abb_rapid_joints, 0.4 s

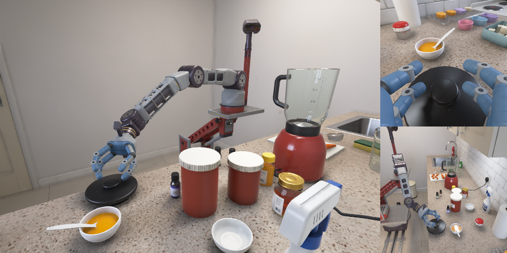R joints 74 79 42 97 37 -24, 629 -872 71, 77 -53 -35, -57 -82 0, 56, tips 18 -37 147, 18 36 146, -18 36 146, -18 -36 147. Torso joints 508. Base. Camera 1187 -944 366, -81 51 -29, 53 85 -1
MoveAbsJ [74.3,79.2,41.8,96.6,37.0,-24.1], vmax, fine, tool0;
g_MoveTo 56.3;
Set_thumb [18.5,-36.7,146.5];
Set_index [18.4,35.6,146.3];
Set_middle [-18.4,36.4,146.3];
Set_ring [-18.4,-36.0,146.6];
Set_torso [507.7];
Set_base [0.0,0.0,0.0];

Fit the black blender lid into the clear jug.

MoveAbsJ [74.2,81.7,39.3,97.2,36.8,-24.6], vmax, fine, tool0;
g_MoveTo 58.6;
Set_thumb [18.4,-37.7,146.8];
Set_index [18.4,37.5,146.6];
Set_middle [-18.4,38.2,146.6];
Set_ring [-18.4,-37.8,146.9];
Set_base [0.0,-0.2,0.0];
